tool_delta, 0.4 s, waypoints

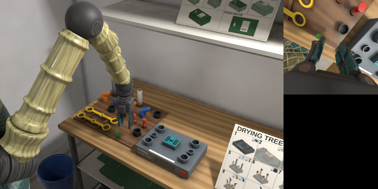R -83 861 1081, 1 100 -1, 95 -1 -33, 42. Camera 988, 0 54 84, 100 0 0

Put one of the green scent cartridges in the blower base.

R503446531501501499499
